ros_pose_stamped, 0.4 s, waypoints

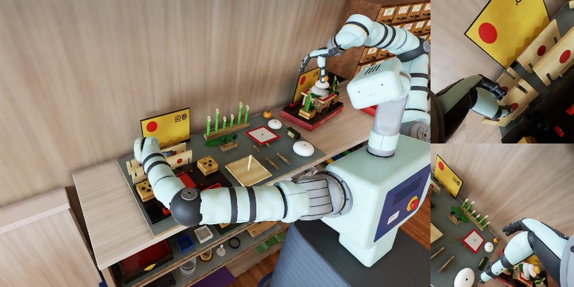R 431 -88 1209, 0 0 -100, 100 0 0, 81, tips 13 -10 103, 18 89 104, 3 90 105. L 610 507 870, 2 0 -100, -100 -1 -2, 10, tips 13 -28 105, 20 -51 106, 5 -51 105. Base. Camera -137 696 1584, 65 -44 -62, -53 -85 5
right_pose: {position: {x: 0.4307, y: -0.0875, z: 1.2093}, orientation: {x: 0.706, y: 0.708, z: -0.001, w: 0.000}}
right_gripper: {position: 0.0806}
right_thumb: {thumb_x: 0.0126, thumb_y: -0.0104, thumb_z: 0.1033}
right_index: {index_x: 0.0178, index_y: 0.0890, index_z: 0.1043}
right_middle: {middle_x: 0.0034, middle_y: 0.0896, middle_z: 0.1053}
left_pose: {position: {x: 0.6097, y: 0.5066, z: 0.8702}, orientation: {x: -0.709, y: 0.705, z: -0.009, w: 0.006}}
left_gripper: {position: 0.0104}
left_thumb: {thumb_x: 0.0129, thumb_y: -0.0278, thumb_z: 0.1046}
left_index: {index_x: 0.0199, index_y: -0.0506, index_z: 0.1055}
left_middle: {middle_x: 0.0054, middle_y: -0.0509, middle_z: 0.1052}
base: {forward: 0.0000, left: 0.0000, turn_left: 0.000}

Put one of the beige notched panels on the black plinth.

left_pose: {position: {x: 0.6103, y: 0.5063, z: 0.8701}, orientation: {x: -0.709, y: 0.705, z: -0.009, w: 0.007}}
left_gripper: {position: 0.0000}
left_thumb: {thumb_x: 0.0129, thumb_y: -0.0351, thumb_z: 0.1047}
left_index: {index_x: 0.0201, index_y: -0.0417, index_z: 0.1058}
left_middle: {middle_x: 0.0055, middle_y: -0.0433, middle_z: 0.1053}
base: {forward: 0.0001, left: 0.0000, turn_left: 0.000}
